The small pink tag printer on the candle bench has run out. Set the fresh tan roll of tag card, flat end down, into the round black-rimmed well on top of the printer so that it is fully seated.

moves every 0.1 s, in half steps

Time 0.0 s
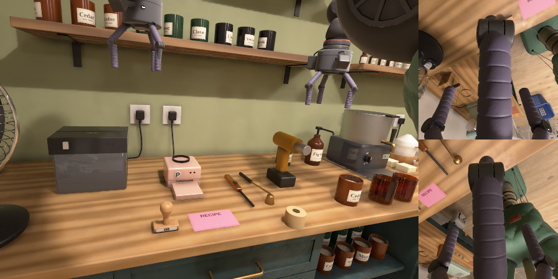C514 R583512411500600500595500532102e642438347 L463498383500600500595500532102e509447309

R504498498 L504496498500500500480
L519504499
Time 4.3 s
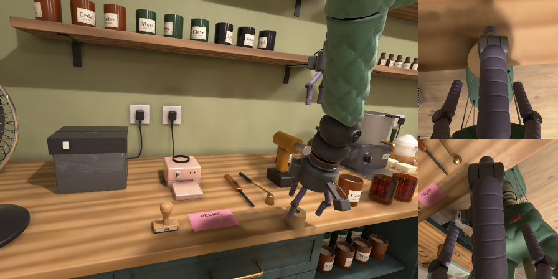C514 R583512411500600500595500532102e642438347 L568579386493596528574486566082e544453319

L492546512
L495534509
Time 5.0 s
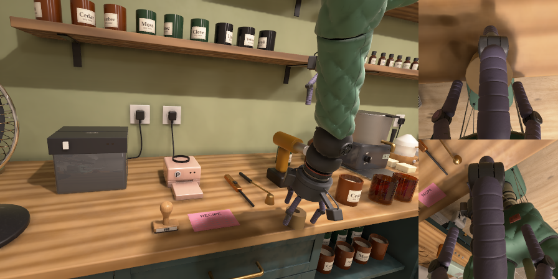C514 R584512411500600500595500532102e642438347 L567585388493596528574486566082e544458324

hold
hold
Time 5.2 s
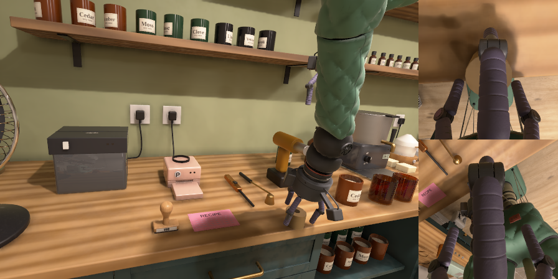C514 R584512411500600500595500532102e642438347 L567585388493596528574486566070e544458325

hold
hold
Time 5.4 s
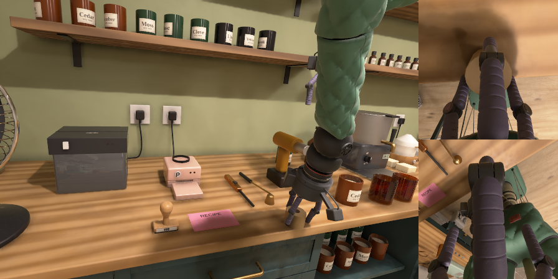C514 R584512411500600500595500532102e642438347 L567585388493596528574486566056e544458325

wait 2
L499496498502500499493
L499496498502500499504
hold
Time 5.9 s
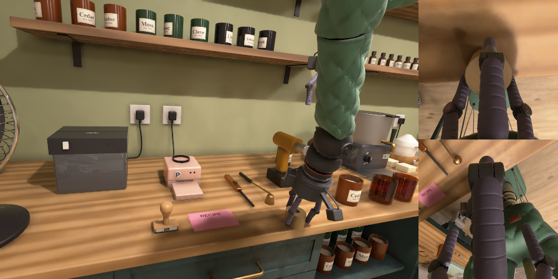C514 R584512411500600500595500532102e642438347 L567585388494596529574485566056e544458324

hold
hold
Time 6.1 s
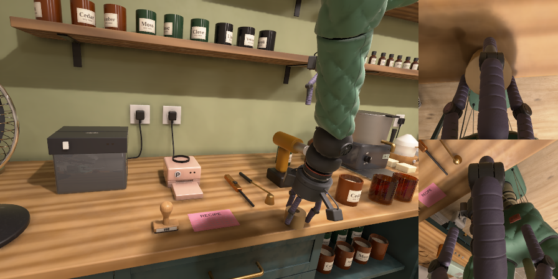C514 R584512411500600500595500532102e642438347 L567585388494596529574485566055e544458324

hold
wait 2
L490480496
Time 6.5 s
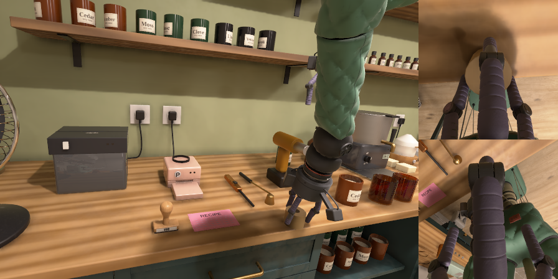C514 R584512411500600500595500532102e642438347 L567585388494596529574485566056e544458324

L475460497
L448438506
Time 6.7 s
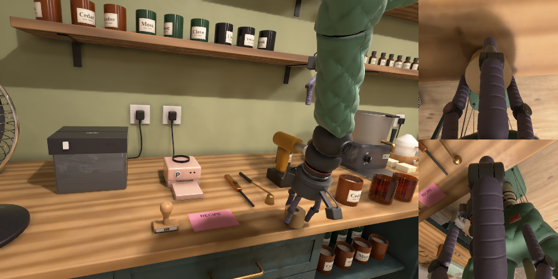C514 R584512411500600500595500532102e642438347 L566583388494596529574485566056e543456323

L424428521
L405428537501498502500
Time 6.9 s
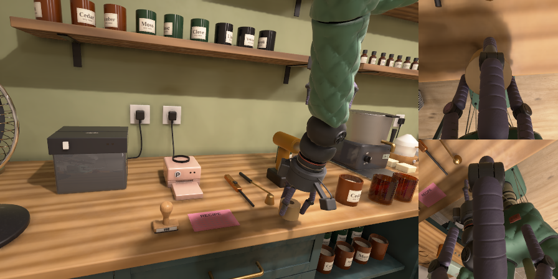C514 R584512411500600500595500532102e642438347 L561578389494595529574485565056e539453320

L395434550501496502500
L391442561503494503500
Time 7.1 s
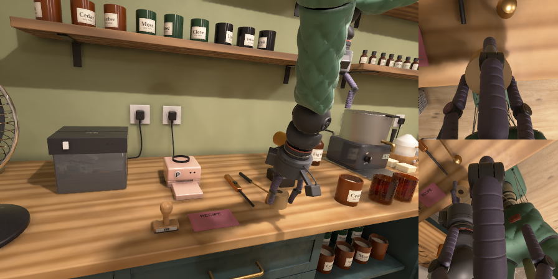C514 R583512411500600500595500532102e642438347 L552572393493595529574485566056e535450319

L389448568505492502500
L388456570506490504500
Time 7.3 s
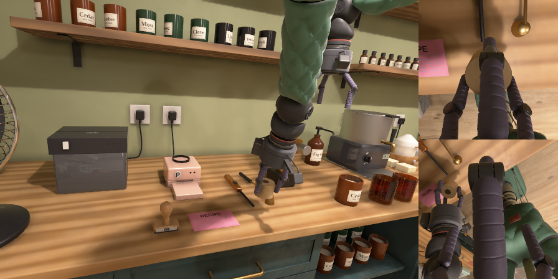C514 R583512411500600500595500532102e642438347 L546569397493595530573485567056e531450319

L388460575506490504500
L389464576508490503500
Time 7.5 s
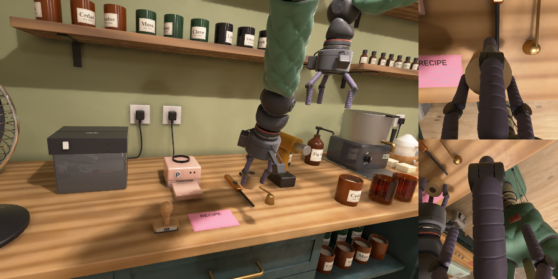C514 R583512411500600500595500532102e642438347 L534565404491595531571484569056e528450320

L388466579508488503500
L388470579508488503500
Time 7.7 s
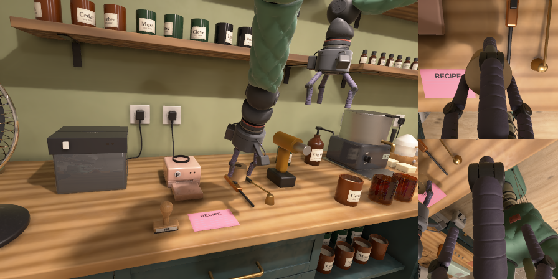C514 R583512411500600500595500532102e642438347 L525563411489594533569483571056e525452321

L390474580508488503500
L390478580508488503500
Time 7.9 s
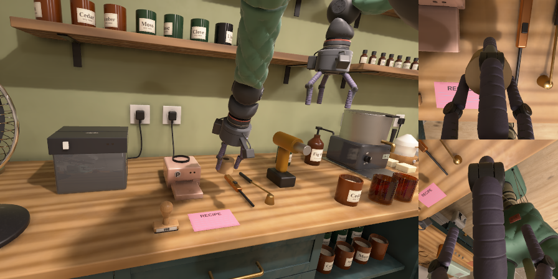C514 R583512411500600500595500532102e642438347 L516561417488593534566483573056e522454324

L391480582508490503500
L389484583508490503500
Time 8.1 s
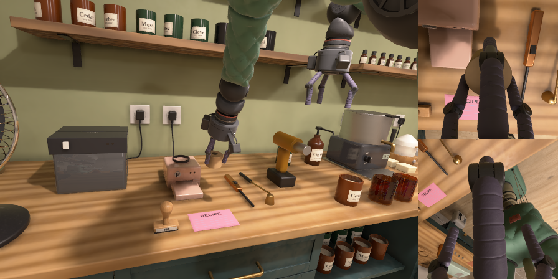C514 R583512411500600500595500532102e642438347 L507560424486593535564482574056e520457327

L392488584506490504500
L399494579505492502500
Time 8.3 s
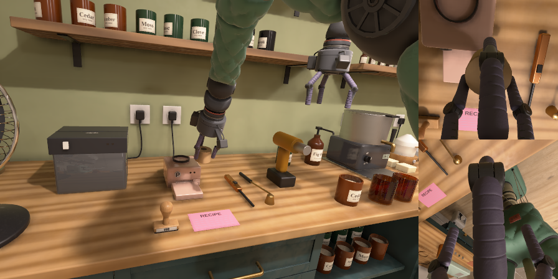C514 R583512411500600500595500532102e642438347 L498559431485592536562481576056e518462331

L407500573505494502500
L422506563
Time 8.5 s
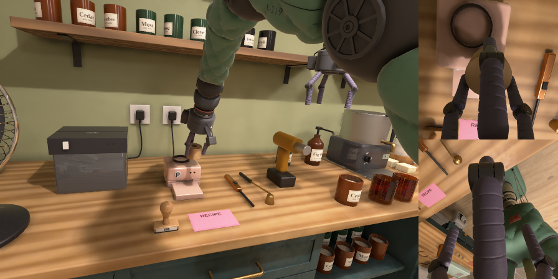C514 R583512411500600500595500532102e642438347 L490559438484592537561480577056e516468336

L436510550
L454512536
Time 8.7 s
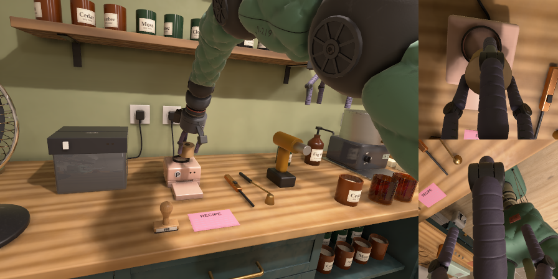C514 R583512411500600500595500532102e642438347 L484560442483591537561480577056e514473339

L468510526
L482508514
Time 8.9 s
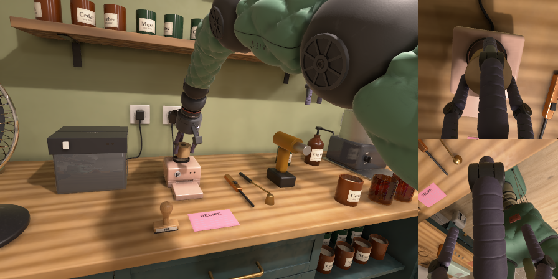C514 R583512411500600500595500532102e642438347 L480561445483591537560480577056e513477342

hold
hold
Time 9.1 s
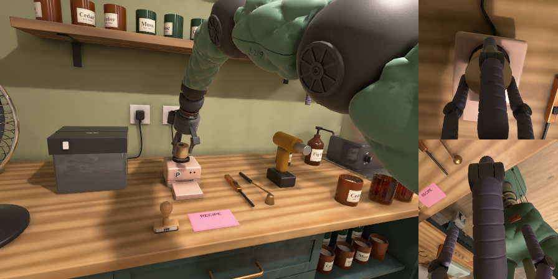C514 R583512411500600500595500532102e642438347 L479562446483591538561480577056e513478342

hold
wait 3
L506496498
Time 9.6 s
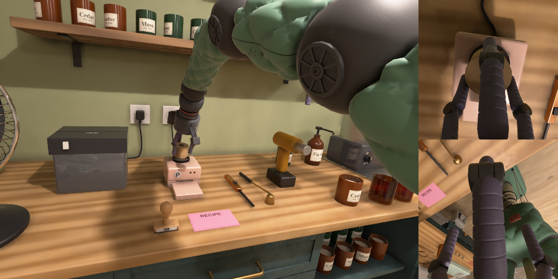C514 R583512411500600500595500532102e642438347 L479562446483591538561480577056e513478343

hold
hold
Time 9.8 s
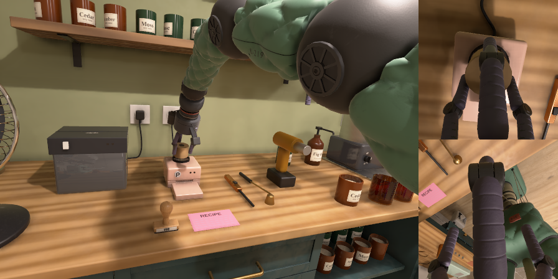C514 R583512411500600500595500532102e642438347 L480562446483591538560480577056e513478343

hold
hold
L502500499
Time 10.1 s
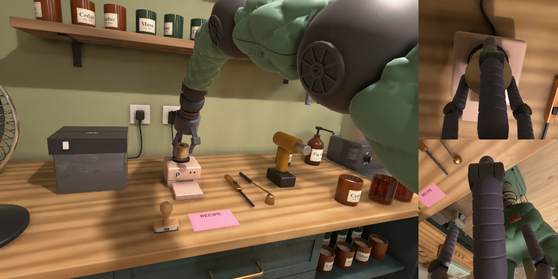C514 R583512411500600500595500532102e642438347 L480562446483591538561480577056e513478343

L503504501
L503508501
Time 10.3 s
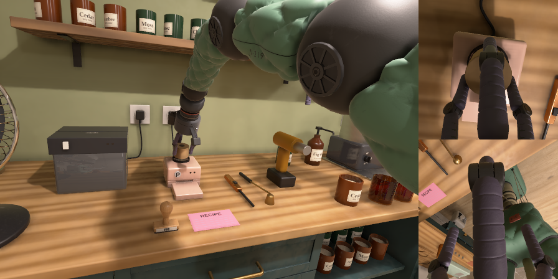C514 R583512411500600500595500532102e642438347 L480563446483591538561480577056e513479343

L504508498
L504504494501498502500
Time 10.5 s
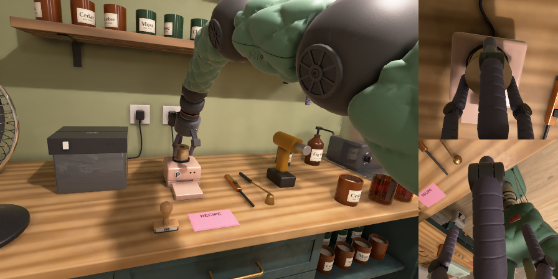C514 R583512411500600500595500532102e642438347 L480564446483591538560480577056e513479343

L504502490498498501500
L503502492493500499500
